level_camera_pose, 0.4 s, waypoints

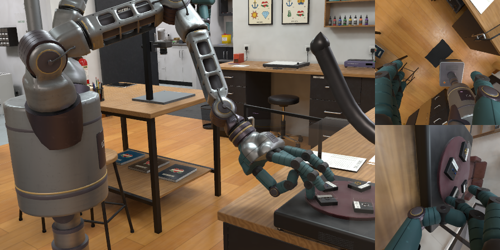R 305 537 1136, 59 66 -46, 52 -75 -41, 0, tips 0 42 162, 37 104 234, 0 37 236, -37 104 234. L 64 106 1932, 0 100 0, 11 0 -99, 202, tips 0 120 232, 37 -117 234, 0 -117 234, -37 -117 234. Camera 602, -1 26 97, 100 4 0
R576634534559566454552425459000t500500500i500500500m500500500r500500500 L516526733500600500511500401202t500500500i500500500m500500500r500500500

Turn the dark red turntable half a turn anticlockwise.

R575636530557568454552426457000i500501500m500486496r500501500
